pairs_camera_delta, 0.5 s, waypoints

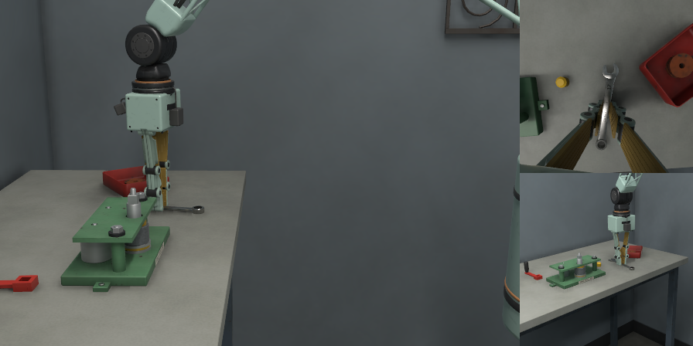R -227 58 1453, 0 97 25, 23 -24 94, 17. Base. Camera 440, 0 -97 -25

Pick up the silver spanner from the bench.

position x=-9 y=-49 z=-24 rotation rx=-0.1 ry=-13.2 rz=-3.4 grip=-9 | base forward=+0 left=+0 turn_left=+0.0
